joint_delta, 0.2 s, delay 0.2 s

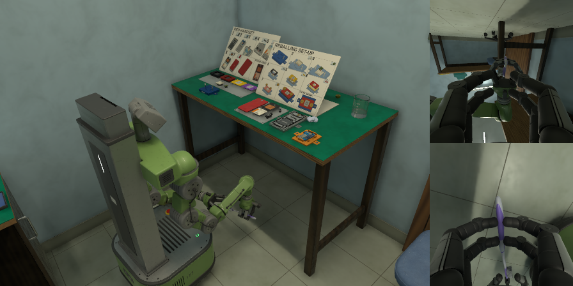R joints 1 -12 41 80 127 140 -67, 456 -200 210, -1 1 -100, -97 -22 0, 5, tips 18 -11 130, 18 10 130, -18 10 130, -18 -11 130. L joints -4 -21 31 60 -110 88 -47, 411 -68 233, 22 -98 -1, 98 22 0, 27, tips 18 22 146, 18 -21 146, -18 -21 146, -18 21 146. Torso joints 108. Base. Camera -503 -1120 1585, 54 65 -54, 73 -68 -8

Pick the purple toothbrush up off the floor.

R500499501500499501499495t500502499i500495497m500492495r500508495 L461510500492530452517499t500499500i500500501m500500501r500500501 B500500500
